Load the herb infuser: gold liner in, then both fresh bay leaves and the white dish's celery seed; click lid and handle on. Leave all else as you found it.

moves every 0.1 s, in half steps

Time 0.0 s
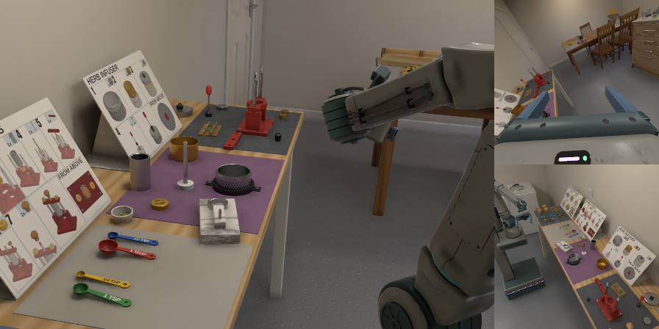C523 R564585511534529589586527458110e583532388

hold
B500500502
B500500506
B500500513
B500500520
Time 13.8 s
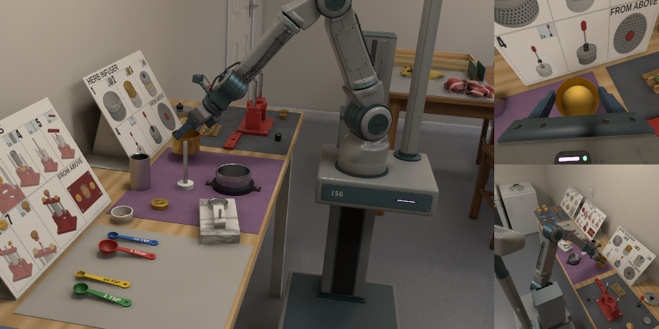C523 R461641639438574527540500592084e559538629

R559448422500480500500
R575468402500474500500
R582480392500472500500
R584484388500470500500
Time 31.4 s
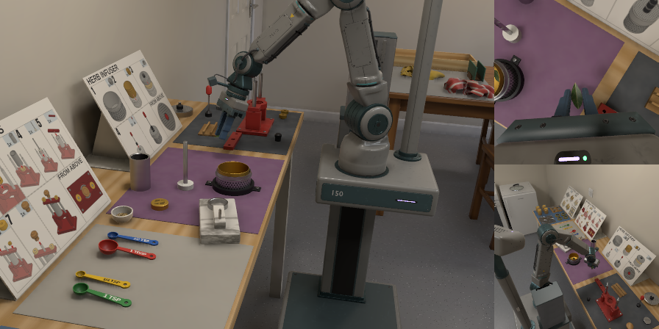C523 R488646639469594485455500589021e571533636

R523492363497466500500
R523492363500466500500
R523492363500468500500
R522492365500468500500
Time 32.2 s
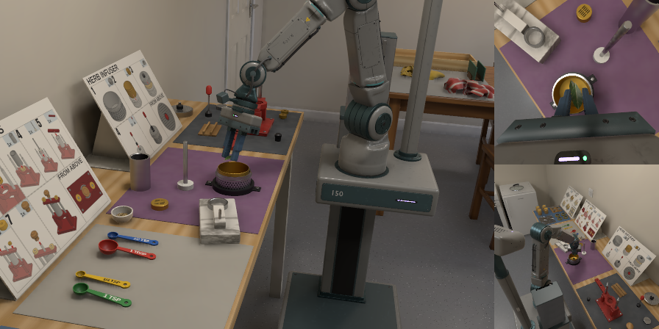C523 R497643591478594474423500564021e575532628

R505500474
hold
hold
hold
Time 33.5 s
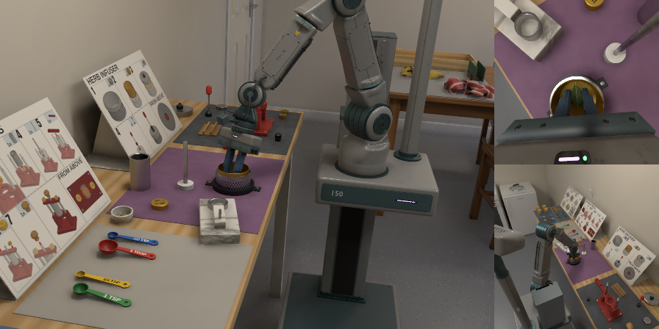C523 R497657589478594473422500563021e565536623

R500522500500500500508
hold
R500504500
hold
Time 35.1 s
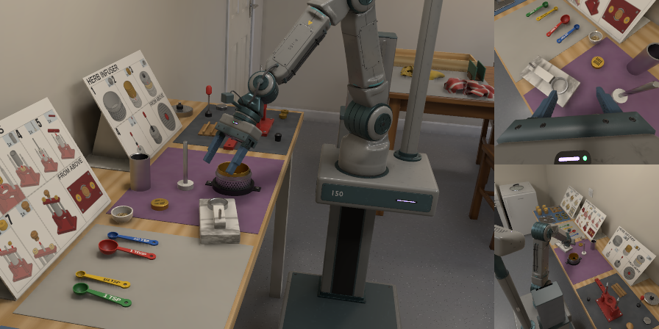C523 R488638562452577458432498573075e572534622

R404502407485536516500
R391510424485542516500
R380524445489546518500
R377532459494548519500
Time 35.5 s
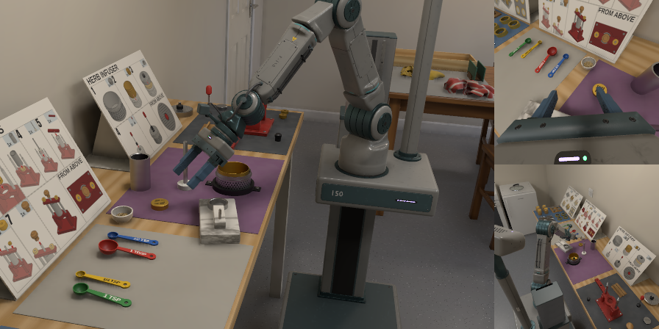C523 R467640546434568467455499589075e559544606

R385538473499548516500
R401536484501544512500e447576425
R428530494498534504500
R452522498494524499500
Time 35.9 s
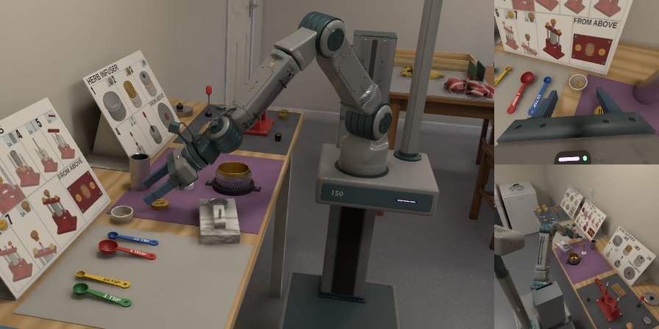C523 R447647542423562488483498599075e549558592

R476512501495514496500
hold
hold
hold
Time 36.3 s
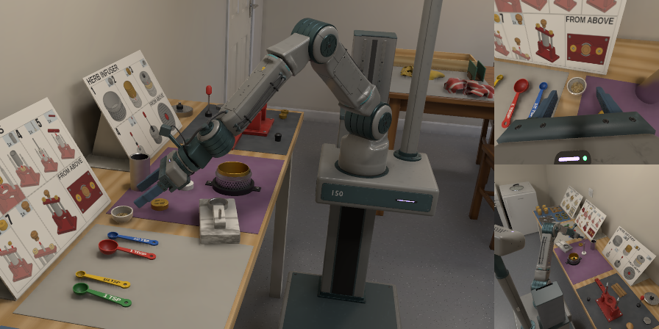C523 R444649542423564492489500599075e546560591

R486514498501500502496
R473528497501500502492
R460544497
R458544497
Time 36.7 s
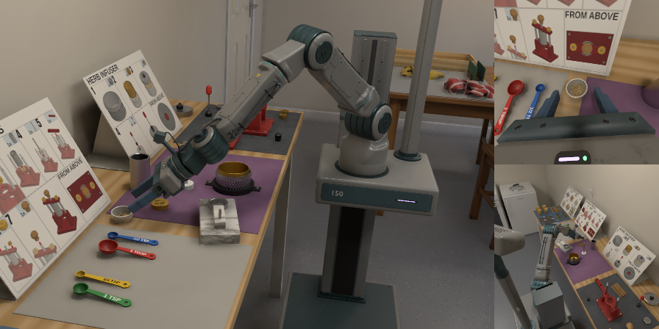C523 R439654541423563492489499599067e542565589

R465540496
R475530496
R486514498498498501500
hold
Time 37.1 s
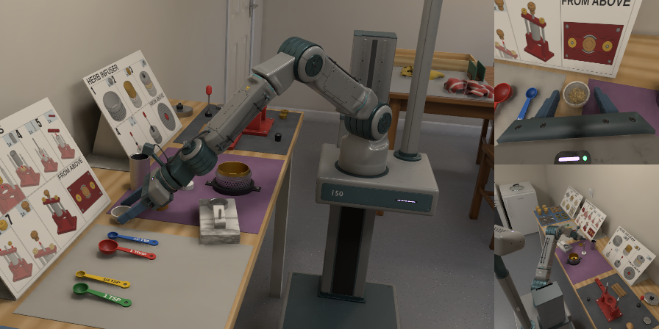C523 R434660541423563492489500599067e538572587

hold
R503500500500500500460
R500500500500500500460
R500500500500500500460
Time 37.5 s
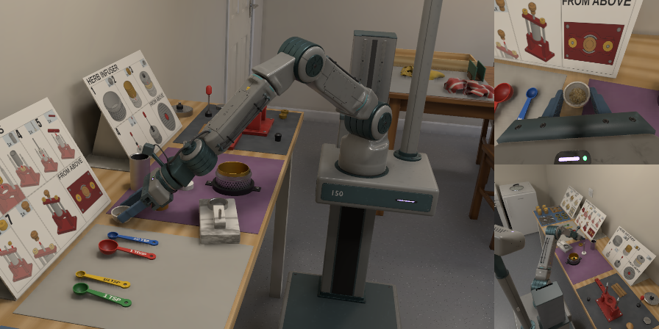C523 R434660541423563491489500599050e538572587

R500500500500500500490
R500500500500500500490
R500500500500500500490
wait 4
R501480502
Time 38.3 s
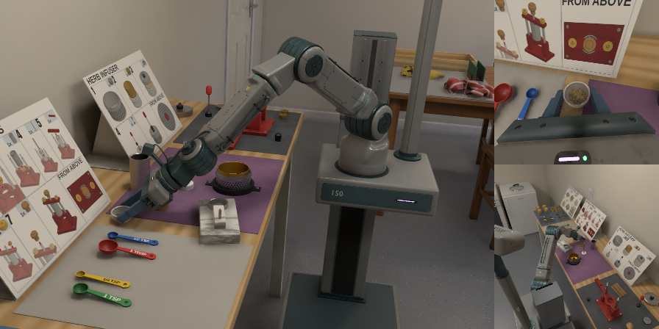C523 R434660541423563491489500599050e538572587

R506460501500502500500
R527434503500506500500
R556426501500510500500
R591432502500518500500
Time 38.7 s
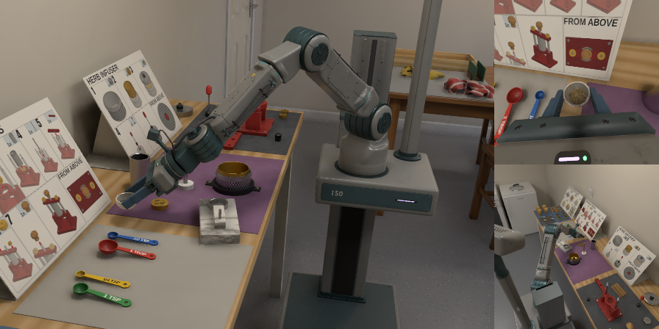C523 R439649541422563494492500600050e543564590

R616450509499524498500
R628468525494530499500
R628478545490534500500e575442521
R623488566486538498500
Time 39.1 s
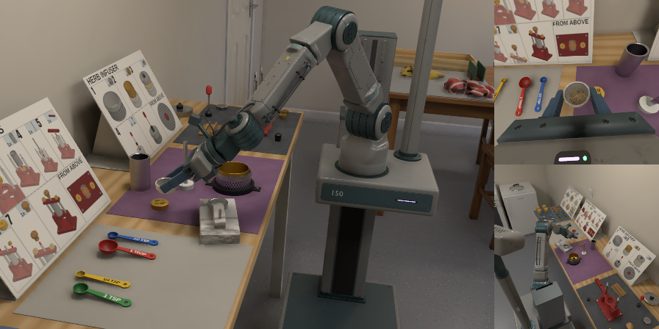C523 R463641546422563506511504599050e559551592

R614496580482542499500
R599500591477544499500
R584502597473548500500
R568504599471548501500
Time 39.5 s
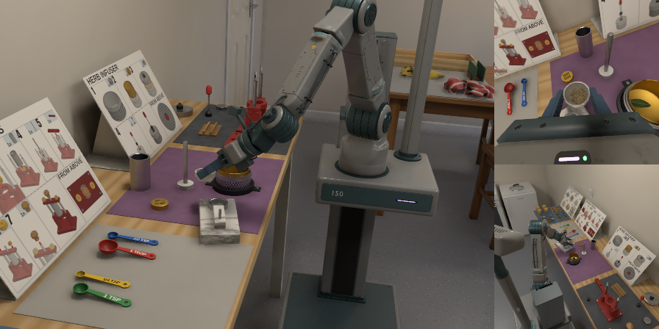C523 R484640563426565518539519590050e570542600

R557504597470548503500
R548504589470546503500
R539502580472542503500
R526502563480532503500
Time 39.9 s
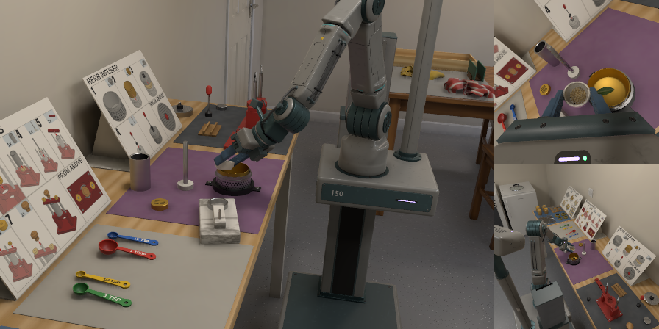C523 R494641581432568527564537568050e576537609

R517502543486522501500
R508500521493512500500
hold
hold
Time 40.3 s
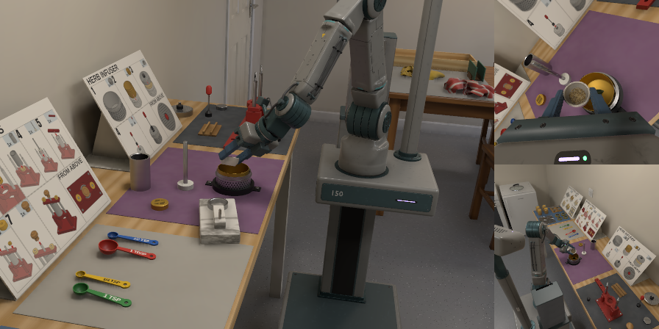C523 R496641587434570529570541558050e577535612

hold
hold
hold
R500500500494506502500
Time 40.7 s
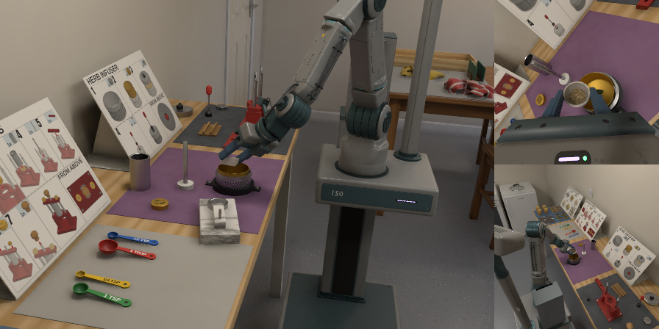C523 R496641587434569530570541559050e577535611

R497502500487512502500
R497500500478522504500
R494500499470530507500
R494500499463538507500
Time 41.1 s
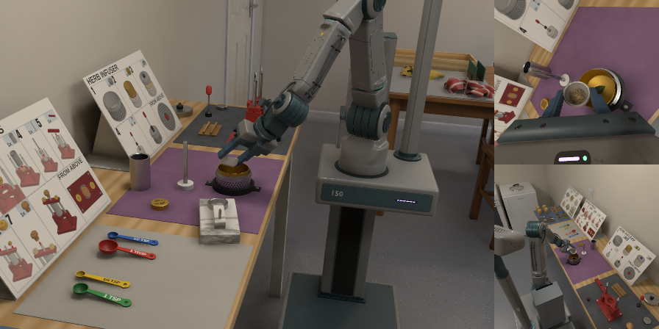C523 R495641587436572529576551541050e577535612

R493502500459544508500
R495500504456546508500
R496500508459548508500
R497500510459548508500
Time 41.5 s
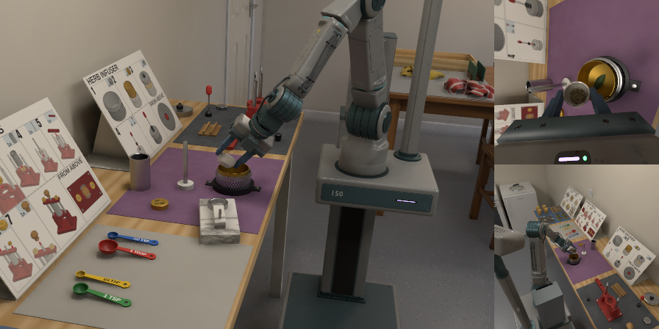C523 R494641587441576527579561499050e577535613

R499502508460548510500
R500500510461548511500
R500500510464548515500
R500500507465548516500
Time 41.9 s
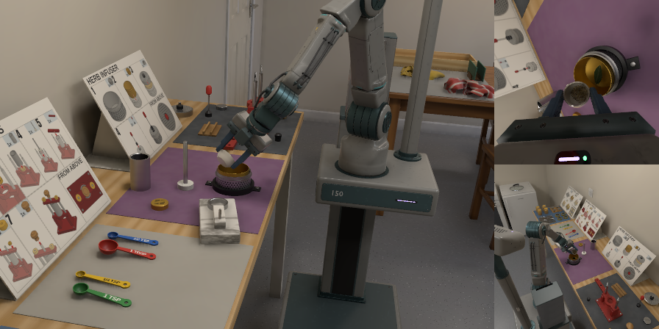C523 R494641589444579525566561457050e578535614

R502500509469544518500
R503498508473538517500
R502498506477532517500
R502500503480528517500
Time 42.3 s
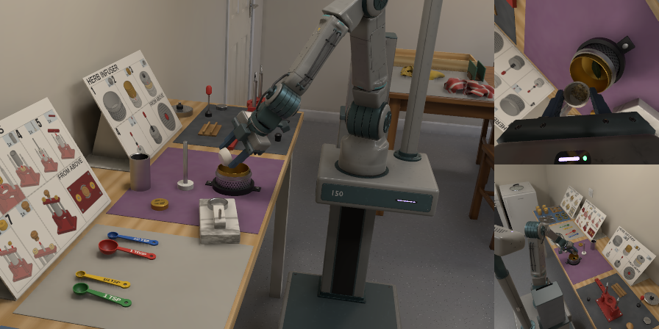C523 R494641591441577525543556429050e579534614

R502500506483528517500
R504500505483526517500
R504500505481526519500
R504498505481526521500
